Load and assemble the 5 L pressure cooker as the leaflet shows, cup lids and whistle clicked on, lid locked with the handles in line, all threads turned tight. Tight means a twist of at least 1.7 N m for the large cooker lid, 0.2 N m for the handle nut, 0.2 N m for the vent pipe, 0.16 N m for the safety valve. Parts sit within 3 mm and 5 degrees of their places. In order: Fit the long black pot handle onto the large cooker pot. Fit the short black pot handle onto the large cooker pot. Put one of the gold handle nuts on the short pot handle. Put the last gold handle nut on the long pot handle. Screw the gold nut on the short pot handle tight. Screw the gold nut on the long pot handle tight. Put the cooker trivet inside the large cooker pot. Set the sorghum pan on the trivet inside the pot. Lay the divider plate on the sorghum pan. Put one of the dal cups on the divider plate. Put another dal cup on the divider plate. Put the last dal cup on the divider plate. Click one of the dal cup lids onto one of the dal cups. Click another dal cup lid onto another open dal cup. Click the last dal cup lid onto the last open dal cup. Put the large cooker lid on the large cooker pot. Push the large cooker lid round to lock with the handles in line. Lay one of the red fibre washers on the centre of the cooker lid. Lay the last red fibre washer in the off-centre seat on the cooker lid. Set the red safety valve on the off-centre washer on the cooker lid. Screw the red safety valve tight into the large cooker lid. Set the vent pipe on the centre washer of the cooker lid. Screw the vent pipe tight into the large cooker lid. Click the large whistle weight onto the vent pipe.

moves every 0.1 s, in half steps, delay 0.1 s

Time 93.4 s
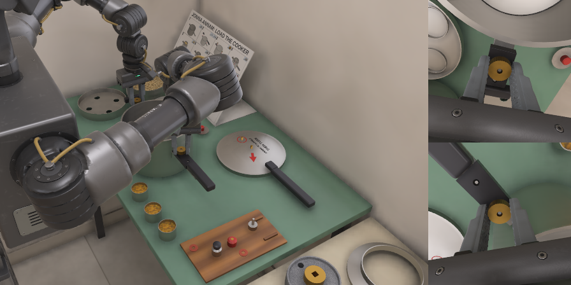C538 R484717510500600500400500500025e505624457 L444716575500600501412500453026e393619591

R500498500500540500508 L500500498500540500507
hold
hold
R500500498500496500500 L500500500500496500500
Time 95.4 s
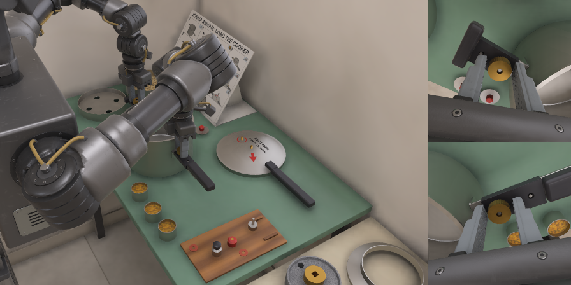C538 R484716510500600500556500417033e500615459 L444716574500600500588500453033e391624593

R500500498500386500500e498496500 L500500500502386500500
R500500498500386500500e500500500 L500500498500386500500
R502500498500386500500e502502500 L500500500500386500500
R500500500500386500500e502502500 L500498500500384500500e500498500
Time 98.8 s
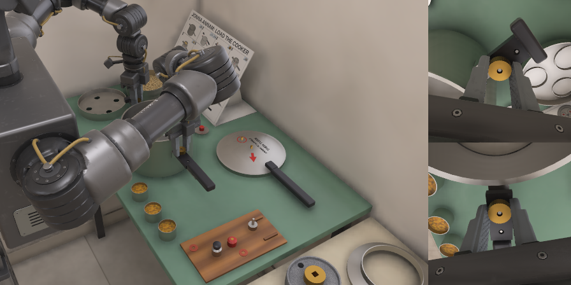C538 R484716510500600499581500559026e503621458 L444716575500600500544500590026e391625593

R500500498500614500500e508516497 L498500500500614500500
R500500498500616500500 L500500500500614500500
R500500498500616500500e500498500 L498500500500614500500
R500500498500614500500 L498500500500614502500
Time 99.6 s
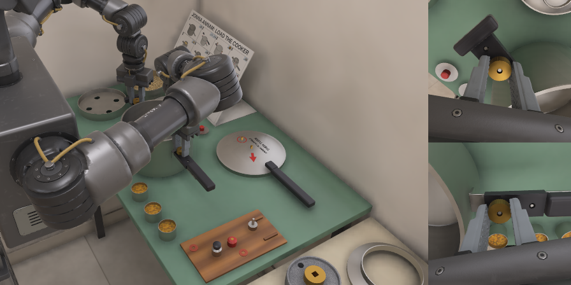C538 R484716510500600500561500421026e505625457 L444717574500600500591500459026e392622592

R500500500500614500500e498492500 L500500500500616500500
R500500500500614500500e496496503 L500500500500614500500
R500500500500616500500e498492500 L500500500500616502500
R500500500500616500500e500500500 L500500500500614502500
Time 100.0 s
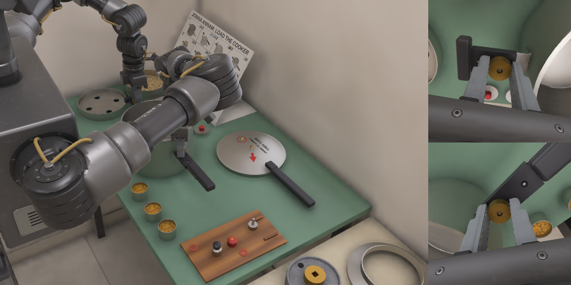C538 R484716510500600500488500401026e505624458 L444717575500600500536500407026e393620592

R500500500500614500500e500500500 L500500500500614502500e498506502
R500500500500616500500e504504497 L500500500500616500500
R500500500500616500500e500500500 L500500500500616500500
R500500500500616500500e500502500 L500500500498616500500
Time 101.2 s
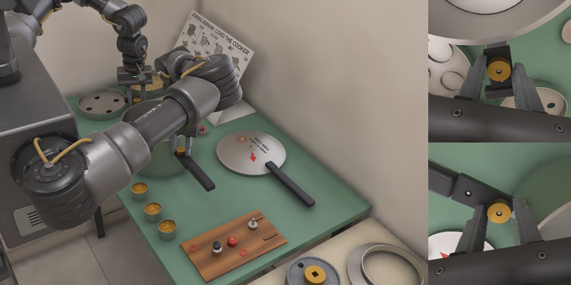C538 R484717510500600500405500531033e505625457 L444717575500600500401500484032e393620592

R500500498500478500500 L500500500500478500500
R500500500500454500500 L500500500502452500500
R500500500500422498500e489478506 L500500500502420500500
R500500500500398498500 L500500500500398500500
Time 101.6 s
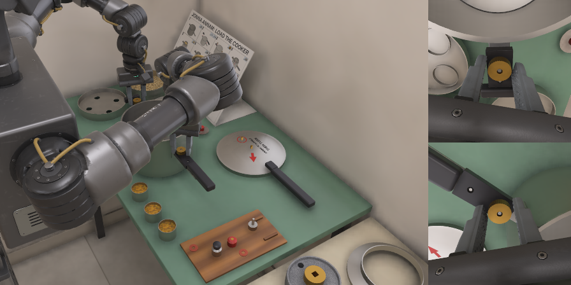C538 R484717510500600500401500512033e505624457 L444717575500600501407500464032e393621592

R500500498500384500500e487466504 L500500500500386498500
R498500498500380500500 L500500498500382500500
R500498500500380500500 L500500498502380500500
R500498500500382500500 L500500498500380500500
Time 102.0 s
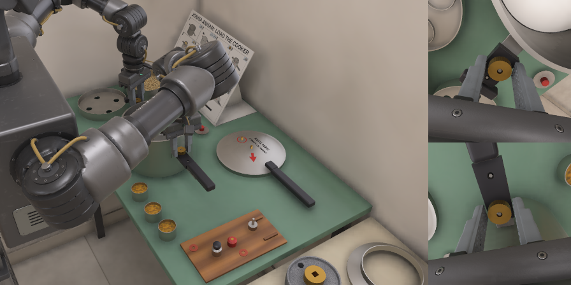C538 R484717510500600500427500432033e502617459 L444717574499600500467500406032e392623592

R502500500500382500500e492486503 L500500500502380500500e496504501
R500500500500382500500e498496500 L500500500500382500500
R498500500500380500500e500500500 L500498500502380500500
R500500498500380500500e500500500 L500498500500380500500
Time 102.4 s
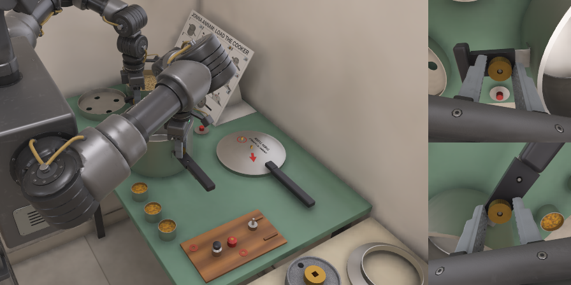C538 R484717510500600500487500401033e501615459 L444717575499600500535500406032e392624592

R500500498500380500500e502504500 L500500498502380500500
R500500500500380500500 L500500498500382500500
R500498500500382500500e500502500 L500500500502382500500e500496502
R500498500500382500500e500500500 L500500500502382498500e502488498
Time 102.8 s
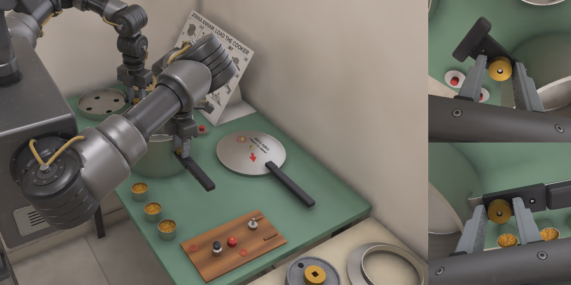C538 R484717510500600500563500422033e501615459 L444717574499600500592501461032e391626593

R500500500500382500500e502504500 L500500500502382500500
R502500498500382500500e500500500 L500498498500382500500
R500500498500380500500e500500500 L502498500500380500500
R500500500500382500500e500500500 L500500500500382498500
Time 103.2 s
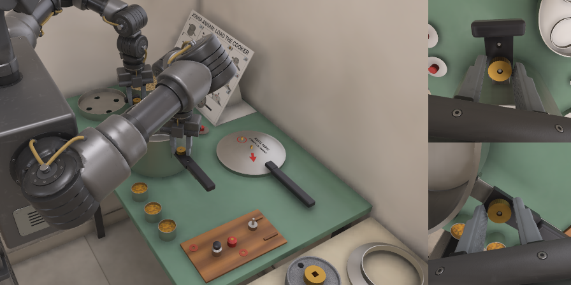C538 R484717510500600500600500491033e501615459 L444717574500600501592500538032e392624593

R500500500500382500500e498500502 L500500500500382500500
R500500500500384500500e500502500 L500500498500384500500e504492499
R500500500500402500500 L500500500500402500500
R500500500500426500500e498500500 L500500500502426500500e502490500
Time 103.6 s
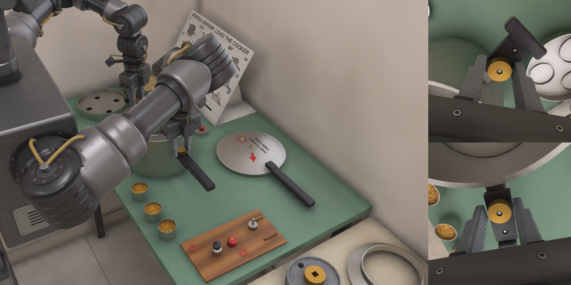C538 R484717510500600500573500569033e500615459 L444717575499600500532500595032e392625593

R500498500500460500500 L500500500500460500500
R500500500500484500500 L500500498500484500500
hold
R500500498500500500467 L500498500500500500467
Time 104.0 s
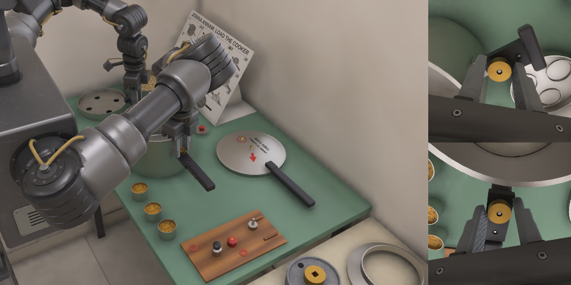C538 R484717510500600500559500581033e500615459 L444717575499600500514500599032e392624592

L500498500
hold
hold
hold
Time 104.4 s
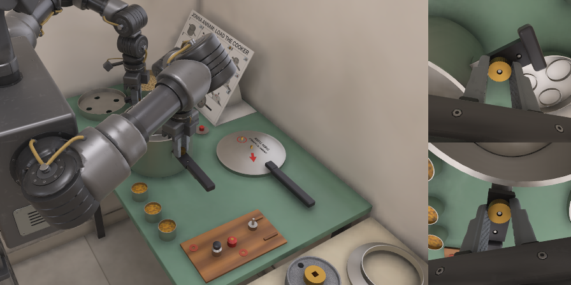C538 R484717510500600500559500581025e500615459 L444717575499600500515500599026e392624592

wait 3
R500500500500524500500 L500500500500524500500
R500500500500550500500 L500500500500550500500
R500500500500582500500 L500500500500582500500
R500500500500604500500 L500500500500602500500e504490497
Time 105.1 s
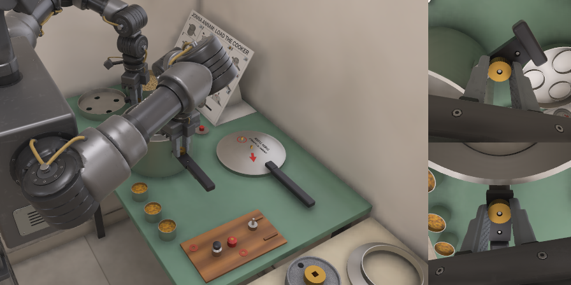C538 R484717510500600500575500566025e501616459 L444717575500600500535500594026e392624592

R500500500500616500500 L500500500500616500500
R500500500500620500500 L500500500500620500500
R500500500500620500500 L500500498500620500500
R500500500500620500500 L500500498498620502500e506486497
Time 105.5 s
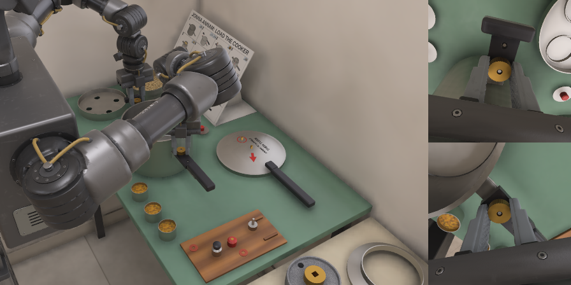C538 R484717510500600500600500496025e504621458 L444717575500600501590500543026e392623592

R500500500500620500500e502508500 L500500498498620502500
R500500500500620500500 L500500498500620502500
R500500500500620500500e500498500 L500500498500620502500
R500500500500618500500e500502500 L500500500500620502500
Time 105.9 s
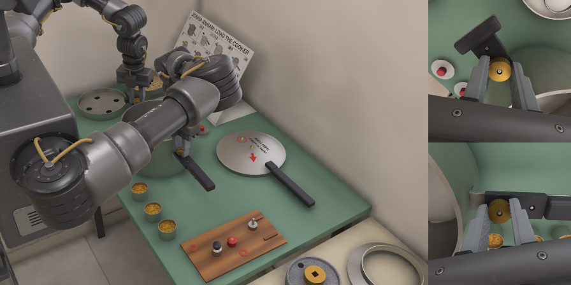C538 R484717510500600500566500425025e505625457 L444717575500600501594500465026e393621592

R500500500500618500500e496496503 L500500500500620502500
R500500500500620500500e496496503 L498500500500620502500
R502500500500620500500e500498500 L498500500500620502500e498508502
R502500500500620500500e500500500 L498500500500618502500
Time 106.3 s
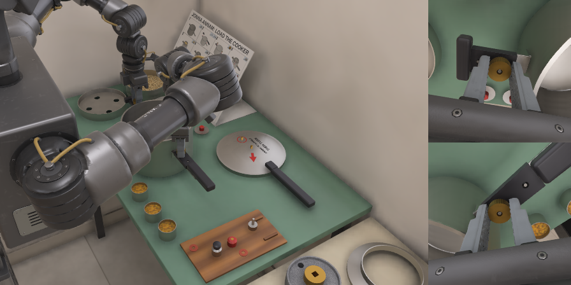C538 R484717510500600500492500400025e505625457 L444717575501600501539500408026e393619591

R502500500500618500500e504504497 L498500500500618502500
R502500500500616500500e500502500 L500500500500616502500
R502500500500598500500e500500500 L500500500500600502500
R502500500500578500500 L500500500500578502500
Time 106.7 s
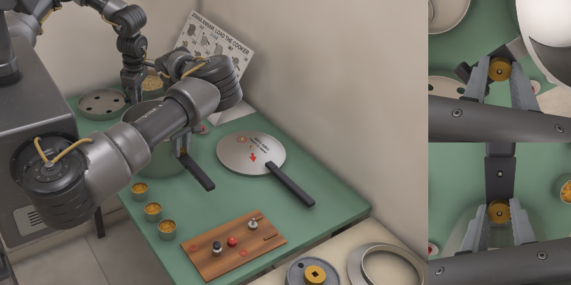C538 R484717510500600500424500435025e505625457 L444717574500600500464500407026e393620592

R500500500500558500500 L500500500500558502500
R500500500500548500500e496496503 L498500500500546502500
R500500500500538500500e496484501 L498500500500538500500
R500500498500534500500 L498500500500532500500
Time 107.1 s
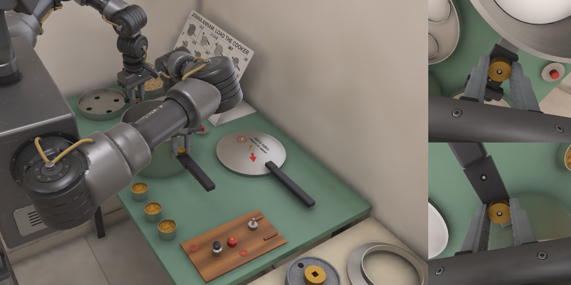C538 R484717510500600500404500471025e505624458 L444717574500600500429500430026e393619591

R500500498500528500500 L500500500500528500500e496508503
R500500498500528500500 L500500500500526500500e498516502
R500500498500526500500 L500500500500526500500
R500500500500526500500 L500500500500526500500
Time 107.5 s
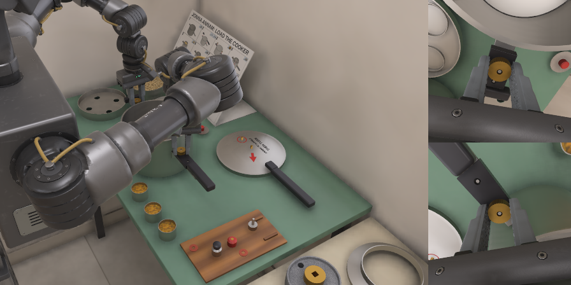C538 R484717510500600500401500488025e505625457 L444717574500600500418500443026e393620592

R500500500500524500500 L498500500500524500500
R500500500500524500500 L498500500500522500500
R500500500500524500500e496496503 L498500500500522502500
R500500500500524500500 L500500500500522502500
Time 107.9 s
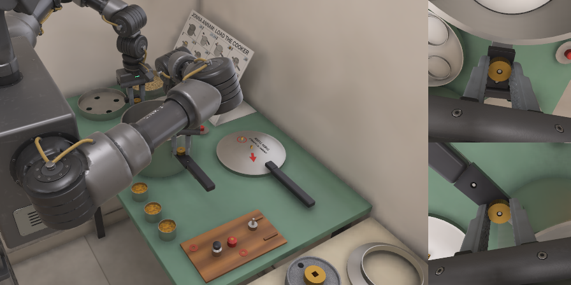C538 R484717510500600500400500504025e506626457 L444717575500600500410500457025e392620592

R500500500500522500500e498490500 L500500498500522500500
R500500498500524500500 L500500498500522500500
R500500500500524500500 L500500498500522500500
R500500500500522500500 L500500498500520500500
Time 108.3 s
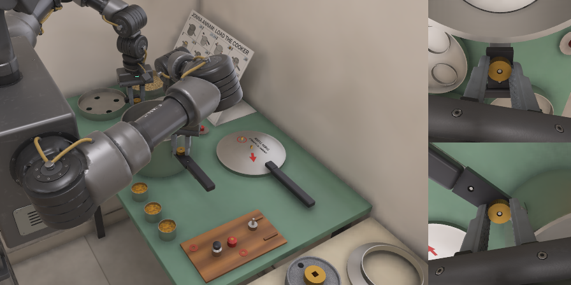C538 R484717510500600500401500516025e505625457 L444717575500600501405500469025e393620592

R500500500500516500500 L500500498500514500500
hold
hold
hold
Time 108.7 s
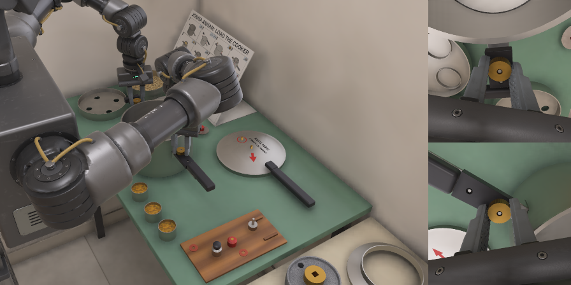C538 R484717510500600500403500523025e505626457 L444717575500600501403500476025e393620592

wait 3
R500502498
hold
hold
L500500500500510500500
L500500500500516500500
L500500500500514500500
hold
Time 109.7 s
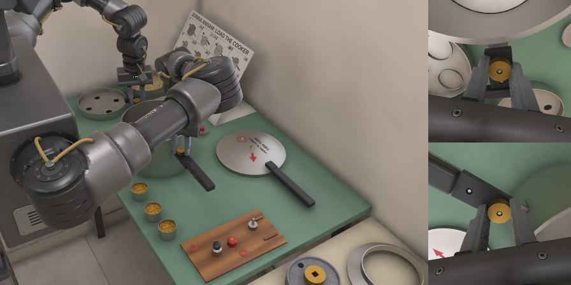C538 R484717510500600500403500524025e506626457 L444717575500600501402500481025e393620592

hold
R500502498500502500510 L500500498500502500510
hold
hold
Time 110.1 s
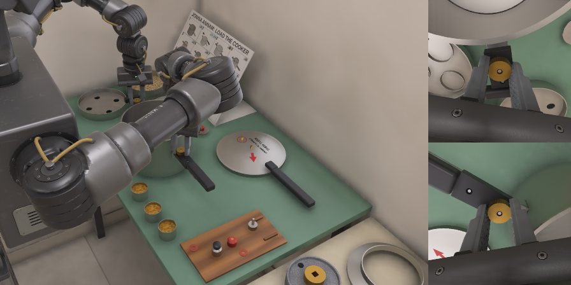C538 R484717510500600500403500524025e506626457 L444717575500600501402500482029e393620592

L500498500
hold
hold
L500500500
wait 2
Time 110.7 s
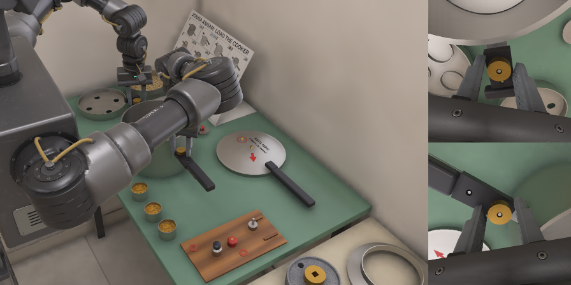C538 R484717510500600500403500525035e506626457 L444717575500600501401500483035e393620592

R500484500e496482501 L500488500
R499468496 L498472500500500500540
R490448475500496500500 L489450510500500500540
R479440449500492500500e515440469 L473442521500498500540
R469440424500490500500e521428456 L452454540500488502540
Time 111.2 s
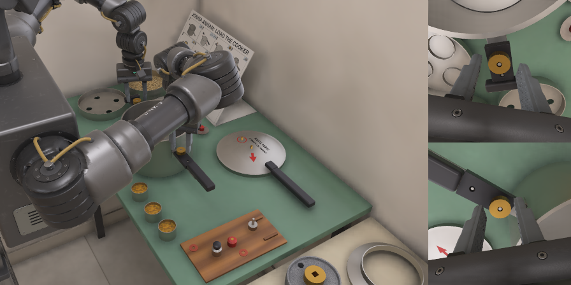C538 R483710507500600500403500523035e507618454 L443711576500600501401500483058e388616592

R465450413498490500500 L436480553500474502536
R468466426498492500500 L440500555502448502500
R480482451 L457508544506424501500
R490494475 L467512534509410503500e478506502
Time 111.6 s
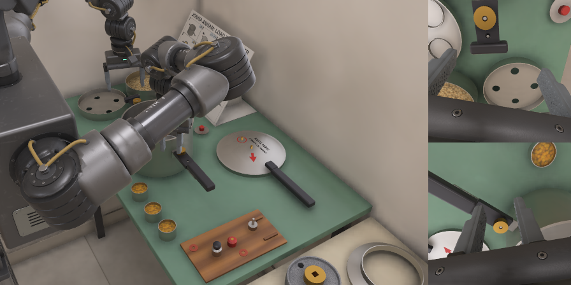C538 R478702494500600500402500518035e510610448 L433707584499600501406500467101e378617593

R498498490 L470514529509406503500
L470514527508406501500
L468516528510406498500
R498500500500498500500 L466518530512408498500
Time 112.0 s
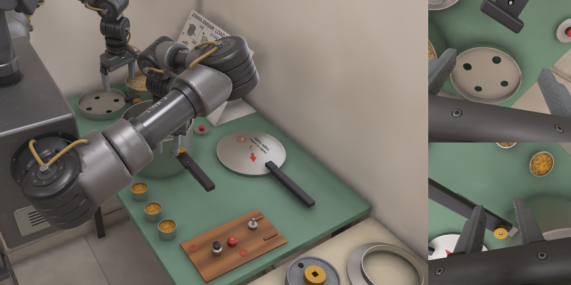C538 R477701491500600500402500518035e511609446 L427709590496600505443502418101e373619593

L468520530512408496500
L470522527512406496500e482512501
L472522527512406496500
L472522525511408494500
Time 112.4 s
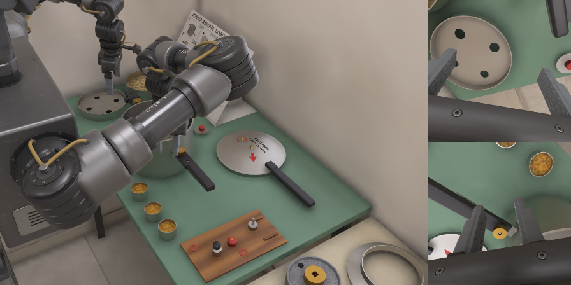C538 R476701491500600500401500517035e511609446 L421713596494599509502509400101e369623594

L472522525513408494500
L472524525513408492500
L474526525515408491500e488510500
L473528523515408491500
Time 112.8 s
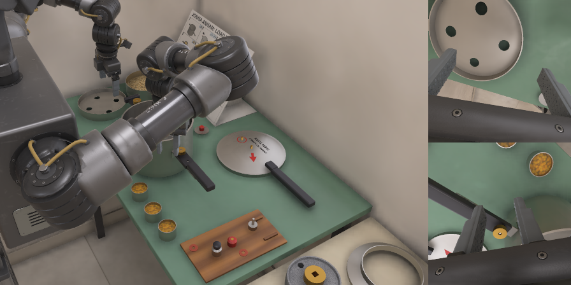C538 R476701491500600500401500517035e511609446 L415717601492599513560515422101e366626594

L475528522517408491500
L475530522516410489500
L477532522516410487500
L479534520516408487500
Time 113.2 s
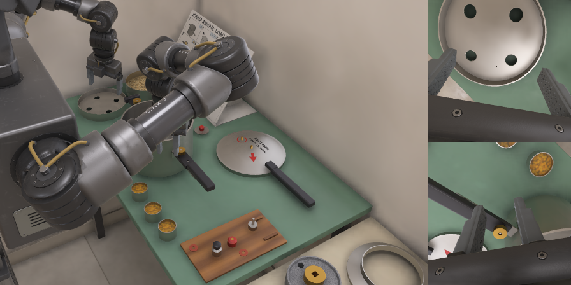C538 R476701491500600500401500517035e511610446 L410723606489598517595515473101e364629594

L482536515518410487500
L487534510516420487500e511514502
L493530507514430489500
L496522503511450492500
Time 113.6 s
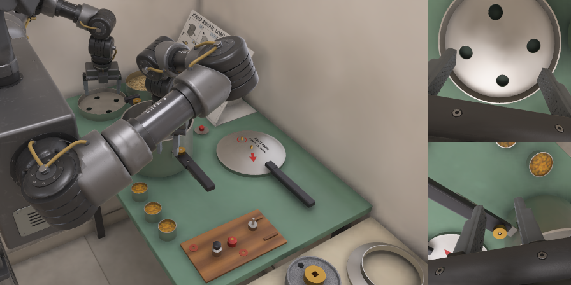C538 R476701491500600500401500517035e511609446 L407730609486597520594506533101e364633594

L498516502507468495500
L498506500504486497500
hold
hold
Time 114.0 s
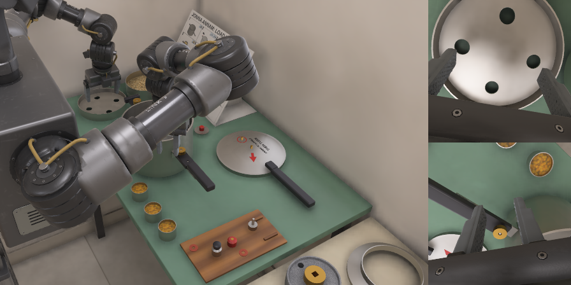C538 R476701491500600500401500517035e511609446 L406734610485596522583500556101e366634594

hold
L500508502
L499518504
L495532507500500498500
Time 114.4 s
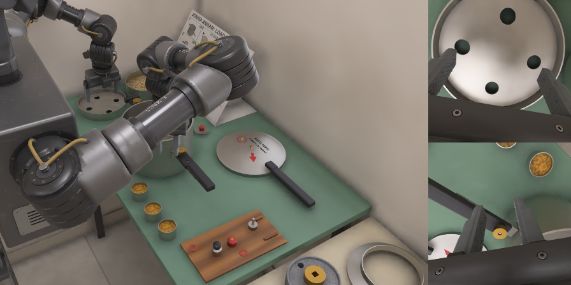C538 R476701491500600500401500517035e511609446 L406735610485596522583500556101e366635595

L495538509
L495536507
L497526505e498518500
L496520503e498520498
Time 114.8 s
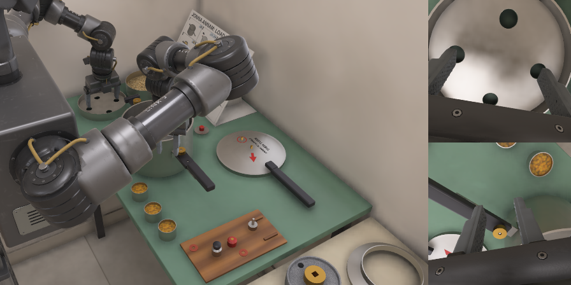C538 R476701491500600500401500517035e511609446 L405741612486597522583500556101e367638595

L498516502e500512500
L502510498498500498500e500504500
L503504495493500495500
L503500495487500492500
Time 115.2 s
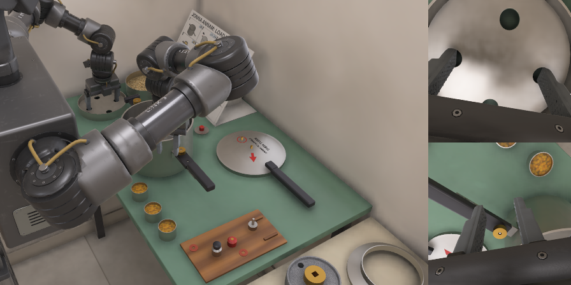C538 R476701491500600500401500517035e511609446 L405744612486597521583500556101e367640595

L504500497482500487500
L504502497479500483500
L500502498479500485500
L500504498484500490500
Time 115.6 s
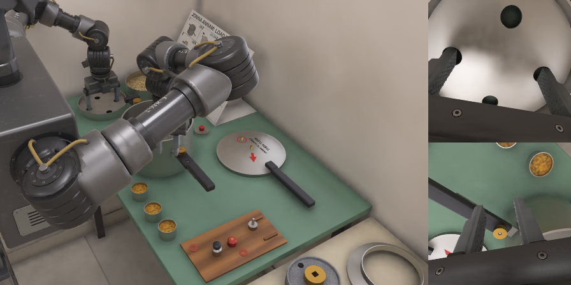C538 R476701491500600500401500517035e511609446 L406744611495600508583500556101e362640594

L502506498
L502504498498500498500
hold
hold
L500500500
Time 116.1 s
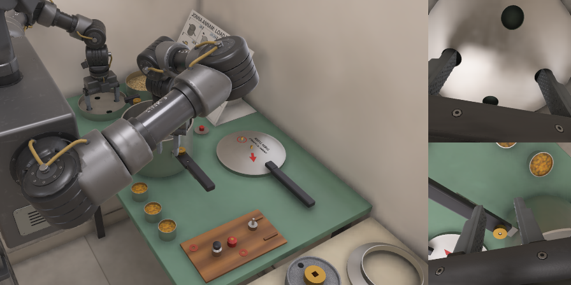C538 R476701491500600500401500517035e511609446 L406745611498600503583500556101e360641594

L500500500500500500493
hold
hold
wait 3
L500488500
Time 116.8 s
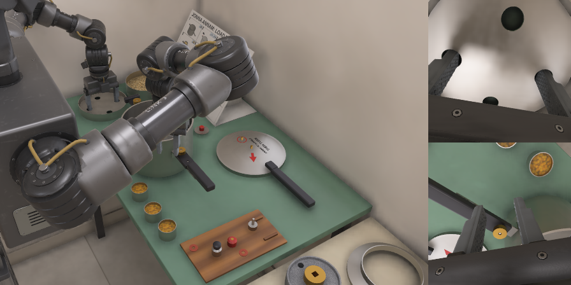C538 R476701491500600500401500517035e511609446 L406745611498600503583500556096e360641594

L500470498
L502440498
L505414493
L512392486
